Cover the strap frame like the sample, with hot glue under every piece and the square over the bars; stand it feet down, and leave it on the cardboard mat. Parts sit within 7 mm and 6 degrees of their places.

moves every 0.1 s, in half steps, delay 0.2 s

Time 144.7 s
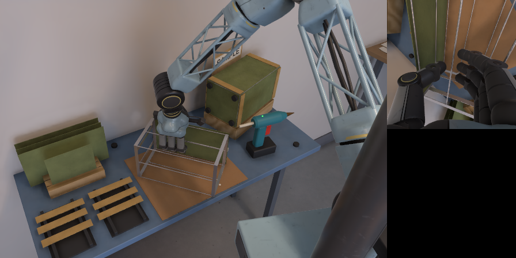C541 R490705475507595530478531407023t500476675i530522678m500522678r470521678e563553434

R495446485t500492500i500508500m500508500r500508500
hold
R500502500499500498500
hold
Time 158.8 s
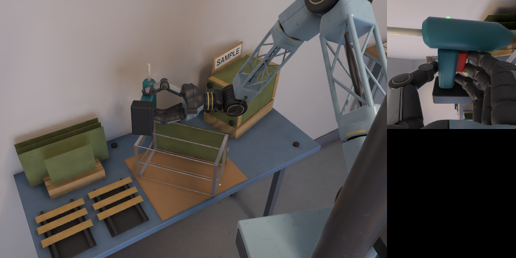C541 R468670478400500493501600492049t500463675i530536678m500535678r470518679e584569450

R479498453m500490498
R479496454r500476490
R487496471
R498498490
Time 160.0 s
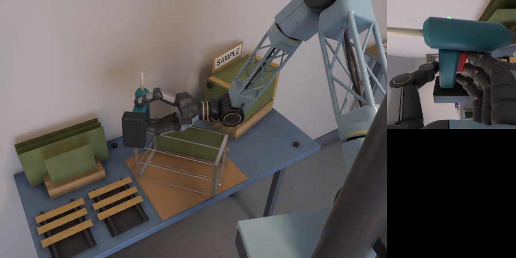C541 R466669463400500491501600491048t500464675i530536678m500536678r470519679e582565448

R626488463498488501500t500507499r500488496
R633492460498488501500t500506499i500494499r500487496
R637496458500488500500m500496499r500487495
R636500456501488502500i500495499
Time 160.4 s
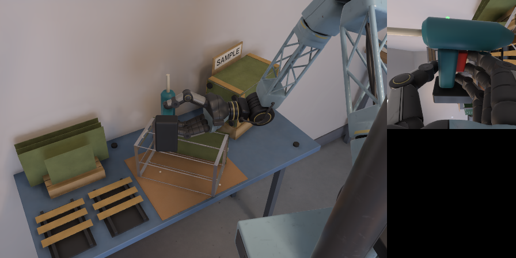C541 R490666456401500484502600491052t500462676i530537678m500537678r470518679e594559444

R629506459499488503500e556496488
R618510464498488501500r500489496
R599512471498488501500
R578512478501488502500
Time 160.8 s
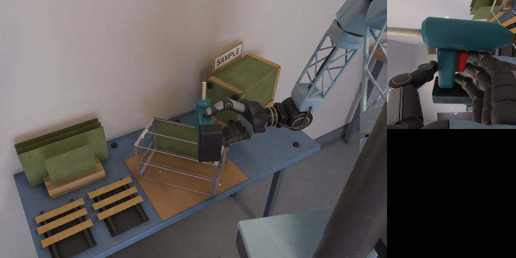C541 R519667447403500477502600492053t500461676i530538678m500538678r470517679e608556440

R545508488
hold
Rt500507498
R499498498
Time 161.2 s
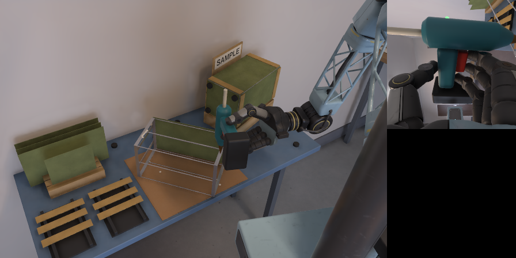C541 R533669444404500472502600492053t500461676i530538678m500538678r470517679e615557439

Rt500509498i500493499m500494499r500487495
R502502499t500518496i500488498m500490498r500483493
R502504504t500526492i500484497m500485497r500479491
R504502523t500526492r500478491
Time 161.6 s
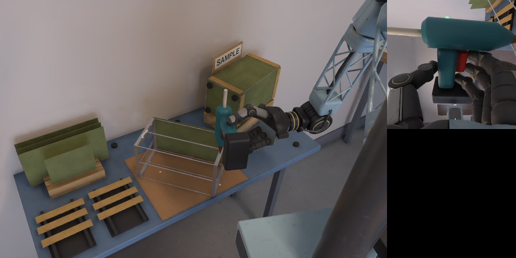C541 R533669443404500471502600492052t500461675i530538678m500537678r470517679e615557439

R507498541t500525492i500486497r500476490
R510498551m500490498
R510498551m500491498r500475489
R510498551
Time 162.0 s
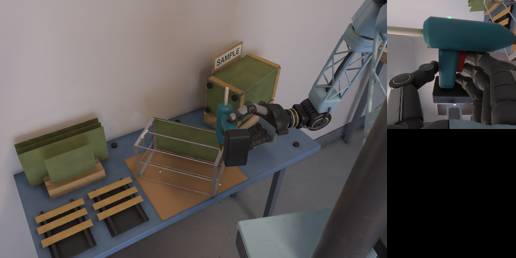C541 R534670449404500471502600492046t500464675i530534678m500533678r470518679e616558440

R511498548
R507498530
hold
hold
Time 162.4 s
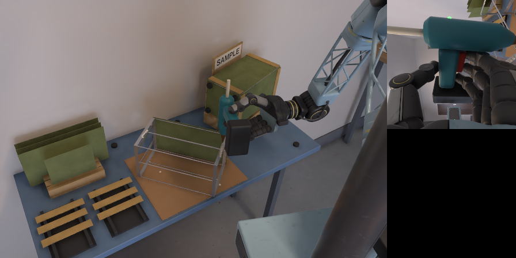C541 R536670460404500471502600492046t500464675i530534678m500533678r470518679e616561442

hold
hold
R500496500t500519495i500491498m500494498r500481492
R500490500t500516496i500493499m500496499r500483493
R500478500t500513497i500495499m500497499r500484494
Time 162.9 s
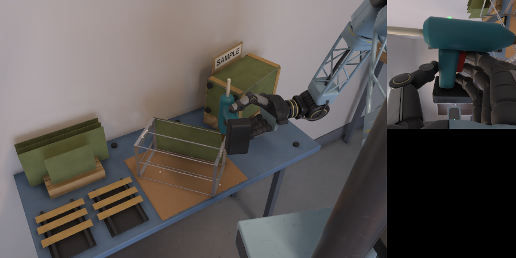C541 R536670460404500471502600492046t500464675i530534678m500533678r470518679e616561442

R503470501501502497500t500511498r500484494
R519480518517514490500t500510498m500496499r500485494
R538498540536526482500t500509499i500493499
R557520558544530480500t500509498e514462463
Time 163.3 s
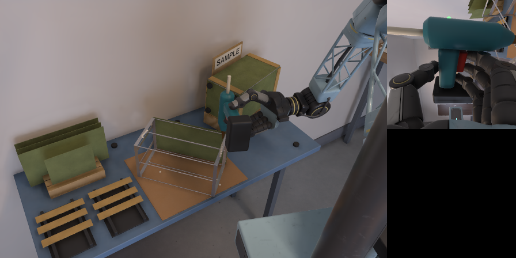C541 R536666460404501472503600493050t500463675i530536678m500536678r470518679e616558440

R566538569545530484500i500494499e523488483
R574562576549532487500t500509498m500496500r500485495
R580578576552532488500r500484494
R575584563551534486500r500485494
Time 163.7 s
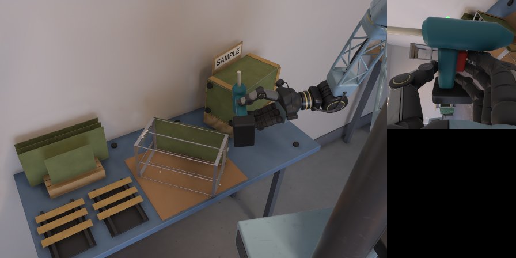C541 R546671472402518495516596521052t500462676i530537678m500536678r470517679e619551433

R563586553550534484500m500495499r500486495
R548576538548534480500e541548519
R535562528545532478500t500509498e521534517
R524554520541532475500e486530526
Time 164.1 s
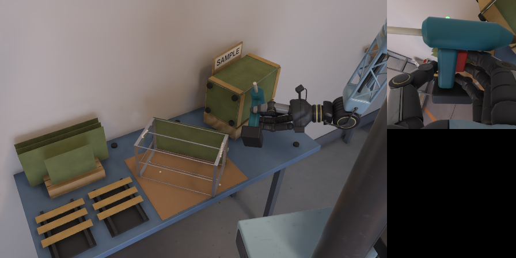C541 R563691489408524530537577552053t500461676i530538678m500537678r470517679e634564438

R519548518541534475500e446530542
R515542519542536472500e442538546
R511538519543538469500e461550544
R512536517543540469500
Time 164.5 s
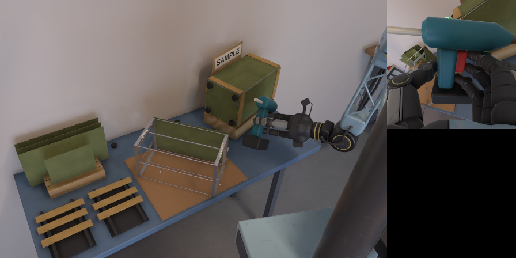C541 R569701494420525555558554560053t500461676i530538678m500537678r470516679e630569443

R509538516542542468500
R503538516541542468500e487602550
R501542513536540473500e495614548
R503542507523528483500
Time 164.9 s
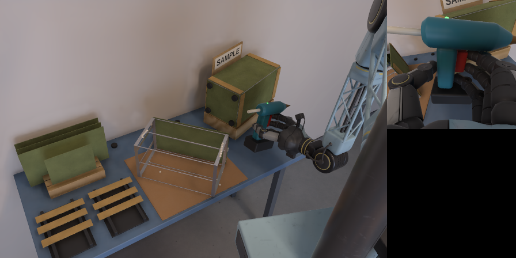C541 R572710499449517584586515549054t500460676i530537678m500537678r470515678e623587455

R501542502e513572518
R497534499e528556505
R501528497t500510498i500495499m500497499r500491496e529542500
R499518498t500504500i500498500m500499500r500496499e522524499
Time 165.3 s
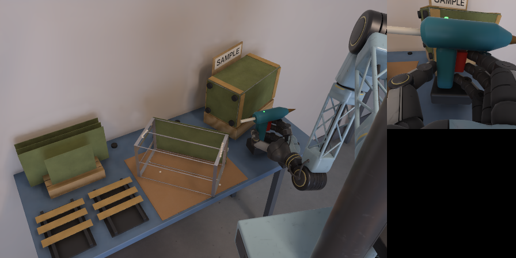C541 R573719501465509593593500536054t500459676i530537678m500537678r470514678e626604460

R500508500500500500500t500499500i500501500m500501500r500501500
R503504501
Ri500501500
Rt500501500i500501500m500501500r500502500
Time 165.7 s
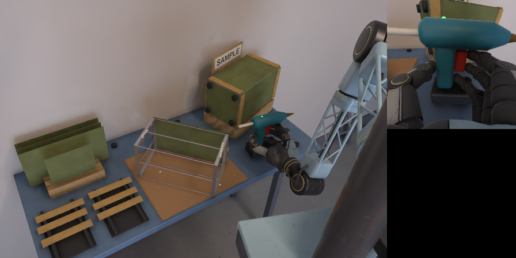C541 R573722501465509593593499535059t500456676i530538679m500538678r470515678e628607460

Rt500499500i500502500m500502500r500503500
Rt500495500i500506500m500506500r500507500
Rt500491500i500508500m500509500r500513500
R502502499t500490500i500508500m500508500r500517500
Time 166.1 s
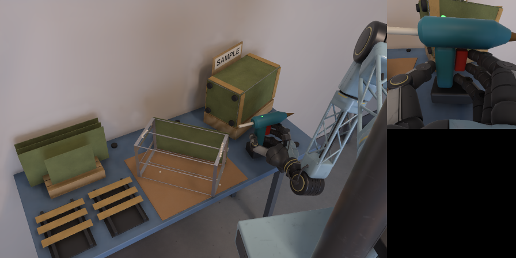C541 R573723501465509593594500535063t500455676i530541679m500541678r470518678e628607460

R504506498t500494500i500504500m500504500r500516500
R504504494t500499500m500501500r500514500
R505502487t500502500i500499500m500499500r500513500
R512500468t500503500r500510500e544520487
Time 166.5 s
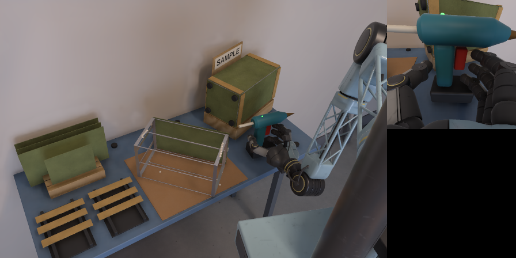C541 R574724500465509593593500535077t500447676i530548679m500548678r470535679e629608460

R518500448t500503500e566522481
R526494427t500503500
R523486419500496500500t500501500i500498500m500498500r500497500
R509468443497486499500t500504500i500495500m500495500r500493500e532464479
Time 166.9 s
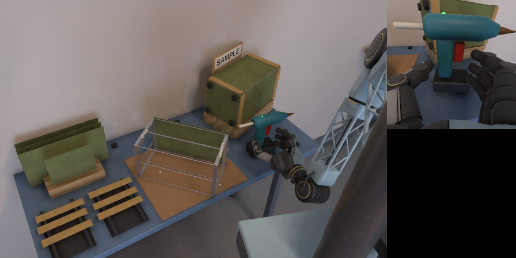C541 R577724492465509593594500535074t500449676i530547679m500547678r470546679e636611458

R498446472492476497500t500507500i500492500m500492500r500490500e515410469
R486434484489472496500t500510500i500489500m500489500r500489500e490376467
R470432487488468499500t500512500i500488500m500488500r500488500
R463430490487468501500t500512499i500488499m500488499r500488499
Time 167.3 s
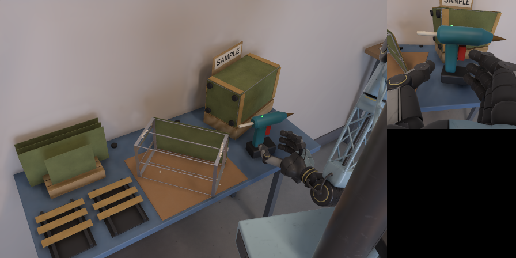C541 R578715481455514588589500546065t500454676i530542679m500542678r470539679e642603454

R461428491486468502500t500513499i500488499m500488499r500488499
R452428491486468502500t500513500i500488500m500488500r500488500
R445428490486468502500t500512500i500488500m500488500r500495500
R441428491485466500500t500512500i500495500m500496500r500495500
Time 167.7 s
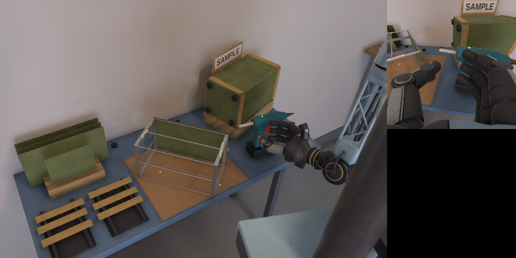C541 R568699478434522572574507567033t500469676i530526678m500526678r470523678e633570443

R431428489484464498500t500505500i500495500m500496500r500496500
R420426488484462498500t500505500i500497500m500497500
R409424488483460497500t500502499m500498499r500499499
R393422487483454492500t500501500m500499500r500499500
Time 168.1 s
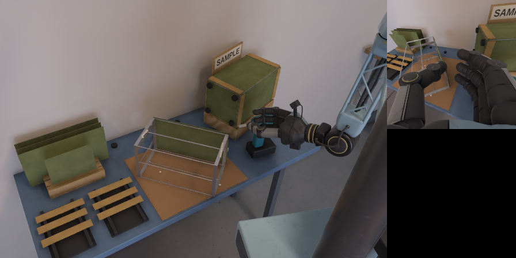C541 R553683475418529549555516582017t500478676i530518678m500519678r470517678e620548430

R374422484481450487500t500501500r500499500
R361428484483450481500t500504499i500497499m500498500r500497500
R357436484485452476500t500502500i500499500m500498500r500499500
R361450484488456474500t500500501i500501500m500499500r500501500
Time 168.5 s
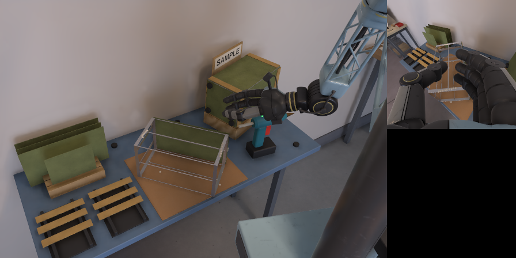C541 R527667471410542514526524594014t500480676i530516678m500518678r470516678e603533416

R370464484492464473500t500500501i500501500r500501500
R380474486495468474500r500501500
R387482488498472472500
R392490489501476473500
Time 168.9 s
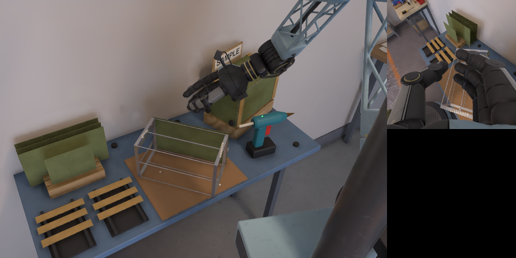C541 R501660467419557488505527596012t500481676i530517678m500517678r470516678e589529411

R394494489503476472500
R391500488505476472500e425518508
R382506487508478470500e432526520
R379512489510480469500e434536530
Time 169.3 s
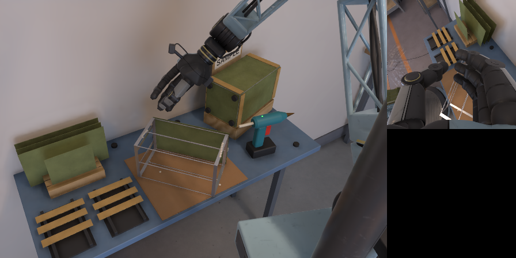C541 R478658464436572474492527596012t500481676i530516678m500517678r470516678e573530410

R378516492514480467500e426546531
R378524492518482468500e415554530
R377530490521482469500e406562529
R380536491522482470500e400572527
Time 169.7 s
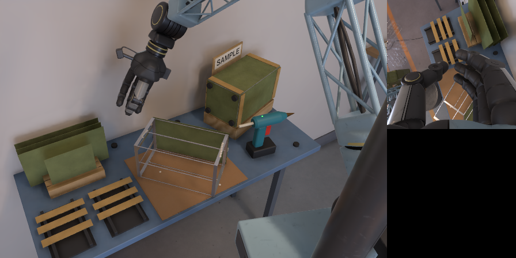C541 R452661462460587472482522596012t500482676i530516678m500517678r470516678e557538416

R381542494523484472500e394584522
R388544496523484474500e389586506
R398546498525484478500e386580486
R404548497525484482500
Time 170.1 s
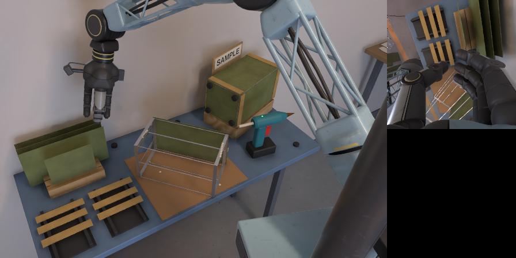C541 R427670460483597482473513596012t500482676i530516678m500517678r470516678e536554422

R406554501527482486500
R405562503526478488500
R417562507522476495500
R436556509514472502500
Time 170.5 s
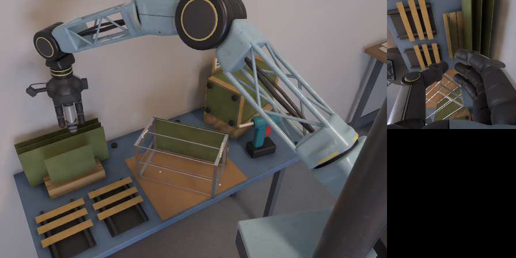C541 R406680461497600499462500592012t500482676i530516678m500517678r470516678e511572418

R465536509508478507500
R491516504
hold
R504500500500498500500
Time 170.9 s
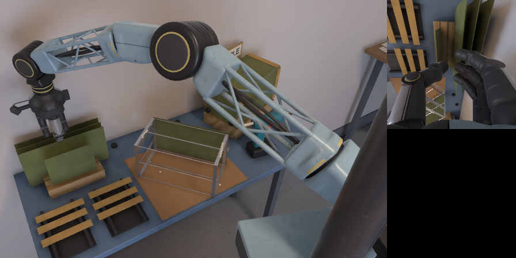C541 R393690462496600507448492585012t500482676i530516678m500517678r470516678e499587414

hold
R501502502
R501518517
R499550542
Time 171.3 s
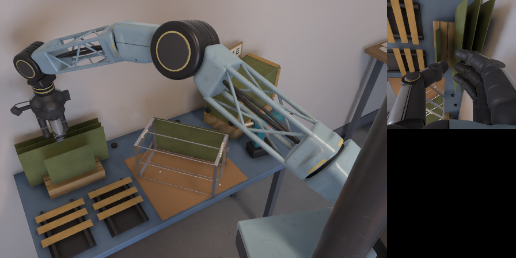C541 R394691462496600507447492584012t500482676i530516678m500517678r470516678e499587414

R496566546500502500500
R494558527t500501500
R495534509t500505500i500497500m500497500r500496500
R499518503t500506500i500495500m500496500r500495500
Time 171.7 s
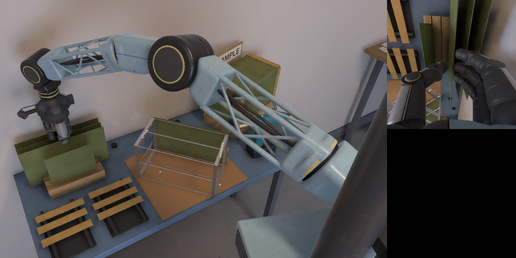C541 R393701470496600507448492585012t500482676i530516678m500517678r470516678e497597417

R501510502t500506500m500495500r500495500
Rt500506500i500495500m500495500r500495500
Ri500496500m500496500r500495500
Rt500501500i500495500m500495500r500495500
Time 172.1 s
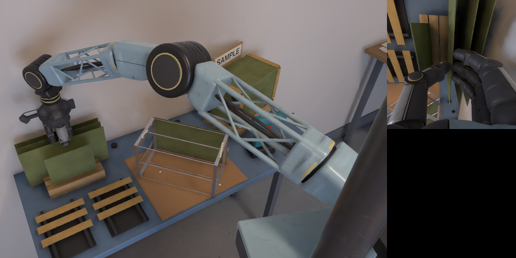C541 R393705470496600507448492585002t500487676i530512678m500512678r470512678e495601417

Rt500505498i500498499m500498499r500498499
Rt500513494i500496498m500496498r500495497
Rt500520490i500493496m500493496r500492496
R500480500t500520490i500491496m500492496r500491496
R500446500m500491496r500490496
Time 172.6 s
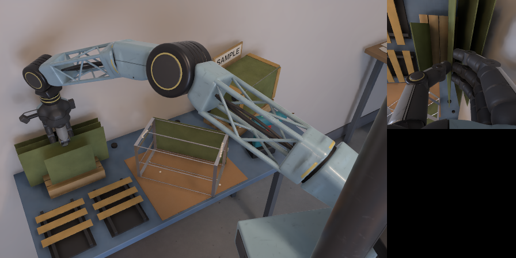C541 R393705470496600507448491585000t500489676i530510678m500510678r470510678e495601417

R504404494503500503500e523438498
R509374487509500505500e536406492
R512366483512500508500
R516380477512500508500
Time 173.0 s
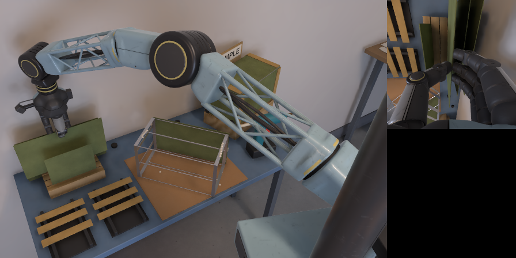C541 R393687469494599511448488584000t500490676i530510678m500510678r470510678e500588416

R515396476515500509500
R519410474513482494500
R525428469507454471500
R532448468504436450500
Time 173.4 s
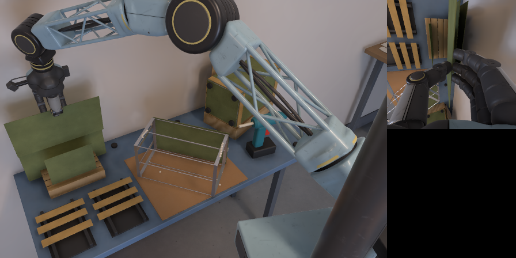C541 R396666465488597520447477582000t500490676i530510678m500510678r470510678e507570411

R541462468506432440500
R551468466509432437500
R560480468510434434500
R565496475509436432500
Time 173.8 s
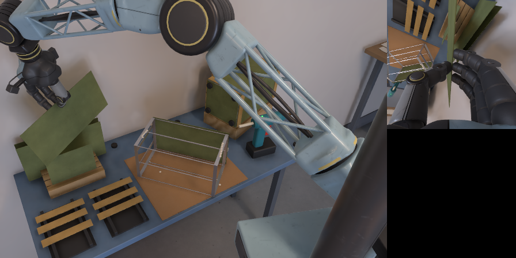C541 R404654458513596525412499548000t500490676i530510678m500510678r470510678e505568405

R567510478510438430500e481500467
R570526486510438430500
R572542494510438430500
R571560503511438431500
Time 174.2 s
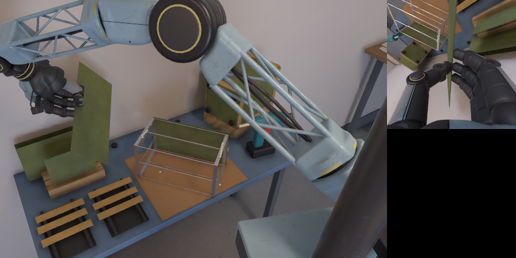C541 R421655453542577548412547500000t500490676i530510678m500510678r470510678e500566396

R569578513509438432500
R564594524508440435500
R557604534506442440500
R547598531504446450500e484528507
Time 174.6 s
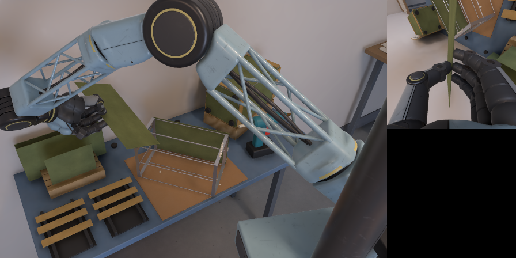C541 R436669457545551573451583472000t500490676i530510678m500510678r470510678e497566391

R538584527503452463500e491520509
R528558518503464477500e495510504
R511528506
hold
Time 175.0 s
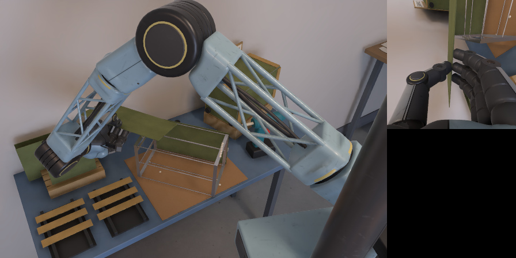C541 R443686463531538587486593465000t500490676i530510678m500510678r470510678e495570392

hold
hold
R565504484500498500500
R628506468
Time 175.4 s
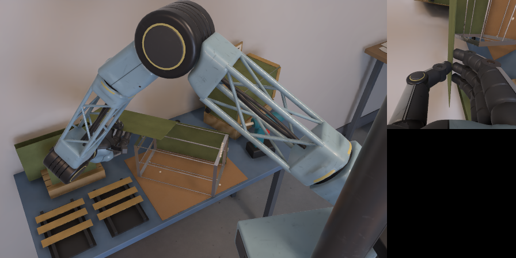C541 R443687463528537589489593465000t500490676i530510678m500510678r470510678e495571392

R659506463e545438497
R654510466e541452503
R628518477
R599520486
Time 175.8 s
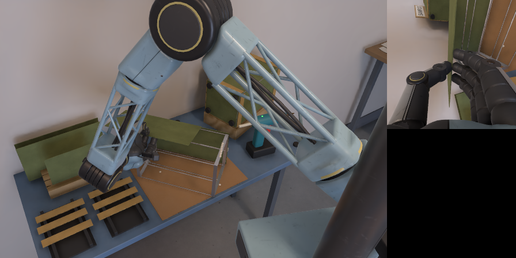C541 R473689456526537589489593465000t500490676i530510678m500510678r470510678e503559391

R564522495
R534522502
R517518503
R508514503t500516492m500492497r500491496
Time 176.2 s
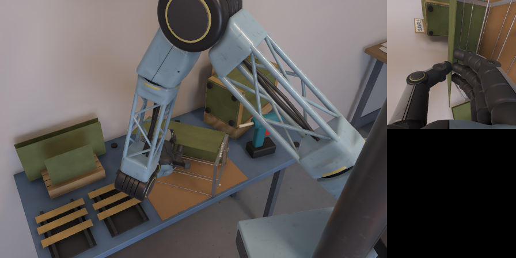C541 R487693455527537589489593465000t500490676i530510678m500510678r470510678e505557392

R501508502t500507497i500496499m500497499r500496499
Rt500499500i500501500m500501500r500501500
hold
Rt500499500m500501500r500501500
